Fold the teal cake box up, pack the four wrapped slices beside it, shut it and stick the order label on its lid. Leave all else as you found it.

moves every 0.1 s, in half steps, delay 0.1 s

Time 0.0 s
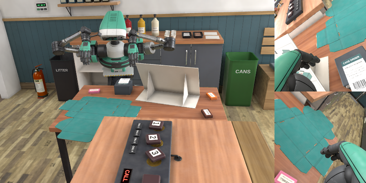C525 R408639683500600500503500400096t515488623i521606624m504606625r487607622l472604602e336627738 L484649692500600500498500600096t515512623i521394624m504394625r487393622l472396602e561630742

hold
R501492502 L501494502
R500480504e505500491 L500480504e496500491
R500464504498500501500e508494488 L500462504498500501500e491494491
R500450504e512484488 L500450504e488486492
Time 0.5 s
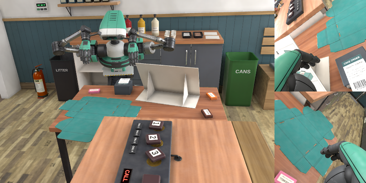C525 R408635684500600500503500400096t515488623i521606624m504606625r487607622l472604602e337627738 L484646693500600500498500600096t515512623i521394624m504394625r487393622l472396602e560630742

R500450504e514480492 L500450504e489482494
R501456502e510476498 L501456502e490478498
R500464500500500500500e507476501 L499466498499500498500e492476502
R500464500e506474504 L500466500e494474505
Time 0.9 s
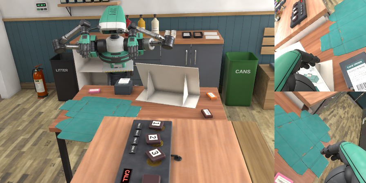C525 R408625684500600499503499400096t515488623i521606624m504606625r487607622l472604602e339622736 L484636693500600499498501600096t515512623i521394624m504394625r487393622l472396602e558626741

R500458500e507468506 L500458500e493468508
R500456500e509466505 L500454500e493466508
R500458500e509468505 L500458500e492468506
R499458498e510468502 L499460498e491470504
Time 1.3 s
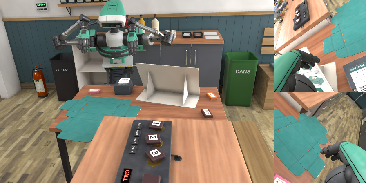C525 R408616684500600499503499400096t515488623i521606624m504606625r487607622l472604602e341615737 L484627693500600499498501600096t515512623i521394624m504394625r487393622l472396602e556619742

R500466496e508474503 L501466497e493476503
R501470497e511480499 L501470497e492482502
R501472497e513484499 L501470497503500501500e489484501
R499478498502500499500e510486502 L499476498e490486502
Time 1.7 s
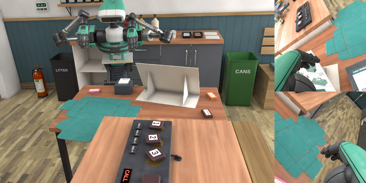C525 R408609684500600499503499400096t515488623i521606624m504606625r487607622l472604602e343610737 L484620693500600499498501600096t515512623i521394624m504394625r487393622l472396602e554614742

R499488498e511496499 Le492498502
R499498498e507506497 L500500500
Re505508496
hold
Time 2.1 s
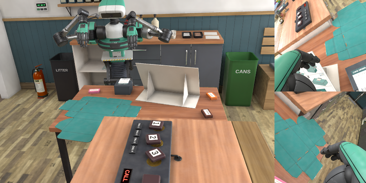C525 R408607684500600500503500400096t515488623i521606624m504606625r487607622l472604602e345609737 L484618693500600501498499600096t515512623i521394624m504394625r487393622l472396602e553613743

hold
hold
B500497501
B498491504
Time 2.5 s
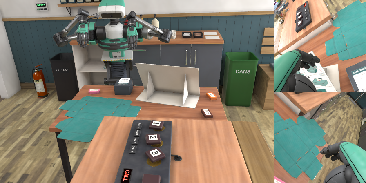C525 R408607683500600500503500400096t515488623i521606624m504606625r487607622l472604602e345609737 L484618692500600500498500600096t515512623i521394624m504394625r487393622l472396602e553613743

B497481508
R495500503500500500500 B496472512
B495463515
B494456518
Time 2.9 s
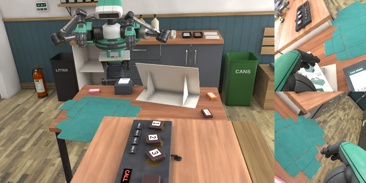C525 R403607683500600500506500400096t515488623i521606624m504606625r487607622l472604602e340609735 L479618694500600500495500600096t515512623i521394624m504394625r487393622l472396602e547613746

B494451520
B493448522
B493445523
B493444523
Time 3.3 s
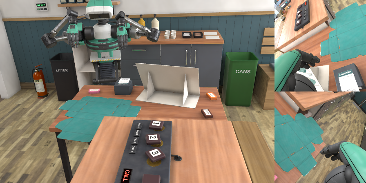C525 R389607683500600500512500401096t515488623i521606624m504606625r487607622l472604602e324609731 L464618699500600500489500599096t515512623i521394624m504394625r487393622l472396602e530613754

B493446522
B493449521
R502498499 B494454519
B495460517
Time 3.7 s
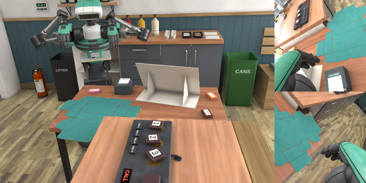C525 R374607682500600500518500402096t515488623i521606624m504606625r487607622l472604602e306609725 L447617702500600500483500598096t515512623i521394624m504394625r487393622l472396602e510613762

B496468514
B497476510
B498485506
B499493503
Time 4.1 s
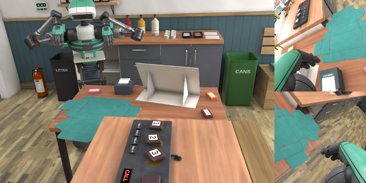C525 R365607680500600500522500402096t515488623i521606624m504606625r487607622l472604602e295609721 L438617703500600500479500598096t515512623i521394624m504394625r487393622l472396602e497613766

B500492505
B501483510
B503471518
B504460524
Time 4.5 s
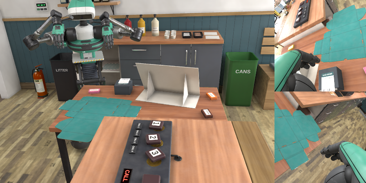C525 R366606679499600500524500403096t515488623i521606624m504606625r487607622l472604602e292609718 L438618704499600500477500597096t515512623i521394624m504394625r487393622l472396602e493613767

B506451529
B506445533
B507441537
B507440538
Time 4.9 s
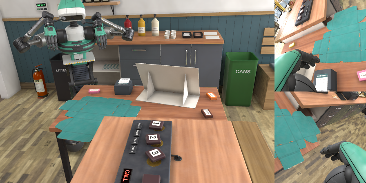C525 R355607670500600500533500405096t515488623i521606624m504606625r487607622l472604602e281609705 L425617702500600500468500595096t515512623i521394624m504394625r487393622l472396602e478613770

B508440538
B507443535
B506448532
B505455528
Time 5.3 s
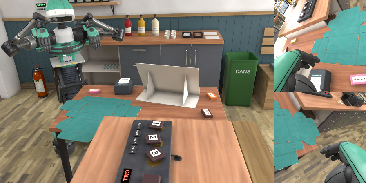C525 R346607659500600500543500410096t515488623i521606624m504606625r487607622l472604602e269609685 L412617698500600500458500591096t515512623i521394624m504394625r487393622l472396602e457613772

B504464523
B503475516
B501487508
B501493505
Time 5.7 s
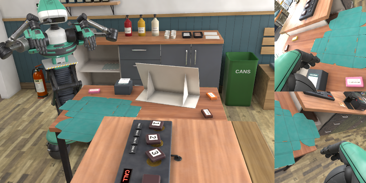C525 R342607653500600500548500412096t515488623i521606624m504606625r487607622l472604602e263609673 L405617696500600501453500588096t515512623i521394624m504394625r487393622l472396602e444613772

B505489509
B511477518
B517464528
B522453536
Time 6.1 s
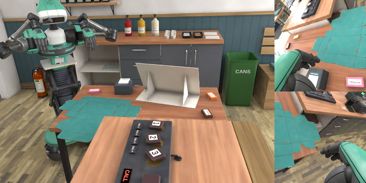C525 R344606650499600499552500414096t515488623i521606624m504606625r487607622l472604602e262609666 L406617695499600500449500586096t515512623i521394624m504394625r487393622l472396602e441613771

R491504489 B525447541
B527444544
B527445545
B526448543
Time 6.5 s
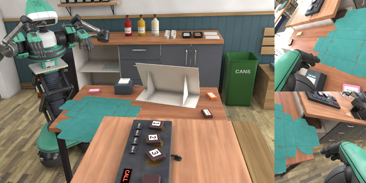C525 R344607631500600500562500421096t515488623i521606624m504606625r487607622l472604602e262609641 L400617684500600500439500579096t515512623i521394624m504394625r487393622l472396602e427613766

B523453538
B519461531
B513472522
B507484513
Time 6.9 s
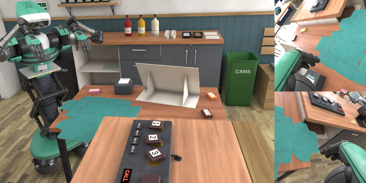C525 R348607616500600500570500428096t515488623i521606624m504606625r487607622l472604602e266609616 L398618675500600501431499572096t515512623i521394624m504394625r487393622l472396602e416613759

B503493506
B506493506
B513486512
B521477520
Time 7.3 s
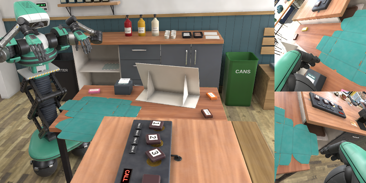C525 R350606616500600499572500430096t515488623i521606624m504606625r487607622l472604602e268609610 L399617675500600500429500570096t515512623i521394624m504394625r487393622l472396602e413613757

B528470526
B533465530
B536463533
B536463535
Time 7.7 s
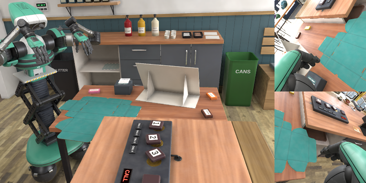C525 R359607601500600500577500436096t515488623i521606624m504606625r487607622l472604602e276609592 L402617664500600500424500565096t515512623i521394624m504394625r487393622l472396602e411613750

B535463535
B533465532
B529469527
B524476522
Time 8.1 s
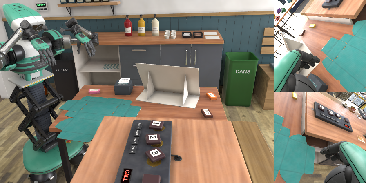C525 R371607587500600500583500444096t515488623i521606624m504606625r487607622l472604602e290609569 L409617654500600500418500557096t515512623i521394624m504394625r487393622l472396602e408613740

B517483516
B509490509
hold
hold
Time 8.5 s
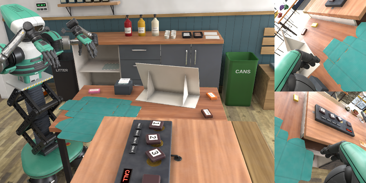C525 R378607581500600500585500447096t515488623i521606624m504606625r487607622l472604602e298609558 L412618649499600501415499553096t515512623i521394624m504394625r487393622l472396602e407613735

hold
hold
hold
hold
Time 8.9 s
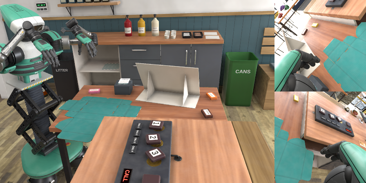C525 R377607582500600500585500447096t515488623i521606624m504606625r487607622l472604602e298609558 L411617650500600500415500553096t515512623i521394624m504394625r487393622l472396602e407613735

hold
hold
hold
Li499500500m500507500r500502500
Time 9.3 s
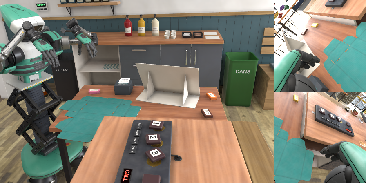C525 R377607582500600500585500447096t515488623i521606624m504606625r487607622l472604602e298609558 L411617650500600500415500553096t515512623i521394624m504394625r487393622l472396602e407613735

Li497500500m500533494r500520501l501508504
Li495500500m501556473r501552487l503537506
Li495500500m502552456r502563458l507561486
Lm502530459r502544447l506556458
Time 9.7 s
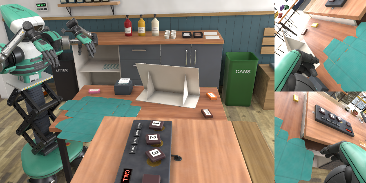C525 R377607581500600500585500447096t515488623i521606624m504606625r487607622l472604602e298609558 L411617650500600500415500553080t515512623i517395624m505439611r488430618l473418609e407613735

Lr502516459l505529452
Lm500502492r501502485l501505470
Lm500501495r500500498l500499490
Lm500500496r500500498l500499497
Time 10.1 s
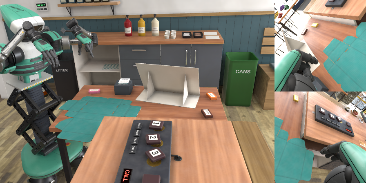C525 R377607581500600500585500447096t515488623i521606624m504606625r487607622l472604602e298609558 L411617650500600500415500553072t515512623i515395624m506456578r490460570l479461562e407613735

Ri499500500m500495500r500499500 Lr500499497
Ri497500500m500471496r500482501l500495503 Ll500500499
Ri495500500m501446477r501452490l503467506 Lr500500498
Ri495500500m502446460r502437461l507440489
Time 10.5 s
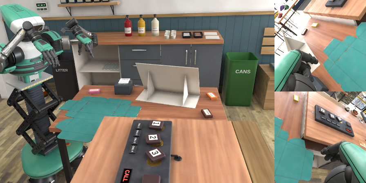C525 R377607582500600500585500447094t515488623i519606624m504589624r487597623l472602604e298609558 L411617650500600500415500553072t515512623i515395624m506456574r490459567l478461560e407613735

Rm502467454r502454449l507441461
Rm501488470r502480458l502468454
Rm500499488r501497482l501493467
Rm500499496l501501490
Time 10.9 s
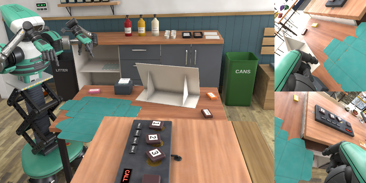C525 R377607582500600500585500447072t515488623i515605624m506544576r490540572l478538567e298609558 L411617650500600500415500553072t515512623i515395624m506456574r490460566l479461560e407613735

Rr500500495l501500496
R499506503 L506506499
R494530511501496502500r500500498e478498495 L522522494e497494517
R489556520501490506500r500500499e458494491 L542542490503502501500e497500521
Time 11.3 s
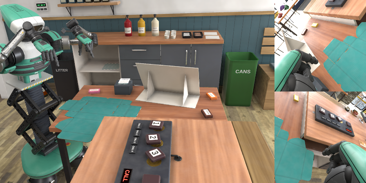C525 R377608582500600500585500448072t515488623i515605624m506543574r490540567l479539560e298609558 L412619650500600500415500553072t515512623i515395624m506456574r490460566l479461560e407613735

R485578529502486508500e456506490 L560558486503504503500e498516514
R483592534503484507500e464526493 L569572484503504505500e498528510
R483598534504484509500e471538494 L573576482502502504500
R483596534504484509500e474536496 L575576481503502503500
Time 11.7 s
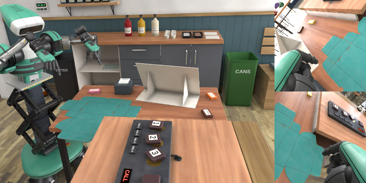C525 R373625588494600501590506457072t515488623i515605624m506543574r490540566l479539560e290611556 L425632647497600503417496555072t515512623i515395624m506456574r490460566l479461560e406616738

R481598535504484509500e478534499 L573576482503504503500e499536487
R480596538502484510500 L573574482501504502500
R479598536502484510500 L573576482501504502500
R482598537504484509500 L573576482503502503500
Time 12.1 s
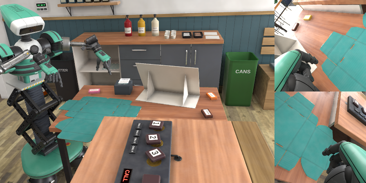C525 R368646596487599502594513468072t515488623i515605624m506543574r490540566l479539560e285619556 L441648643494600505418492557072t515512623i515395624m506456574r490460566l479461560e406622735

R484598536504484509500 L573576482503502503500
R483598534502484508500 L575576481503504501500
R481598535502484508500 L575576481501504502500
R481592535503484507500 L572576480502504504500
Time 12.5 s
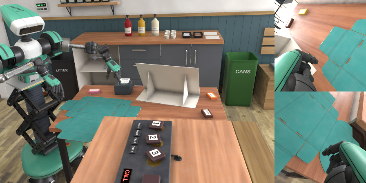C525 R364668604480598501596520480072t515488623i515605624m506543574r490540566l479539560e283627557 L457664640492599508420488559072t515512623i515395624m506456574r490460566l479461560e406627728

R486578531503486507500 L572576480503504503500
R488558523503490505500 L569572482503502501500
R494530511 L557562485501502502500
L542544487500502500500
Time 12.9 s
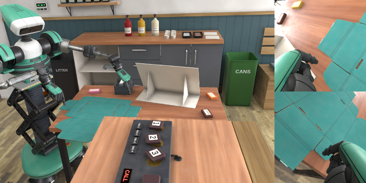C525 R361683610475597501596525489072t515488623i515605624m506543574r490540566l479539560e282633558 L472680637488599511422484561072t515512623i515395624m506456574r490460566l479461560e405630714

L523520492
R499498498
hold
hold
